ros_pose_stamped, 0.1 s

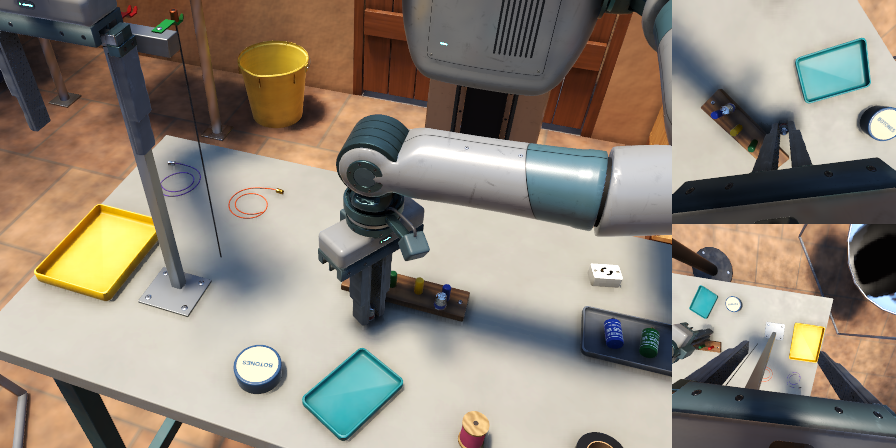R 605 -373 286, 0 0 -100, 0 -100 0, 128. L 536 -62 16, 1 0 -100, 83 -55 0, 16. Camera 1051 77 680, -68 -25 -69, -33 94 -1
right_pose: {position: {x: 0.6049, y: -0.3725, z: 0.2864}, orientation: {x: -1.000, y: 0.000, z: 0.001, w: 0.001}}
right_gripper: {position: 0.1280}
left_pose: {position: {x: 0.5357, y: -0.0616, z: 0.0157}, orientation: {x: -0.881, y: -0.473, z: -0.004, w: 0.000}}
left_gripper: {position: 0.0157}

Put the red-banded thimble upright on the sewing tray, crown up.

right_pose: {position: {x: 0.6049, y: -0.3725, z: 0.2865}, orientation: {x: -1.000, y: 0.000, z: 0.000, w: 0.000}}
left_pose: {position: {x: 0.5361, y: -0.0617, z: 0.0158}, orientation: {x: -0.883, y: -0.470, z: -0.003, w: 0.001}}
left_gripper: {position: 0.0148}
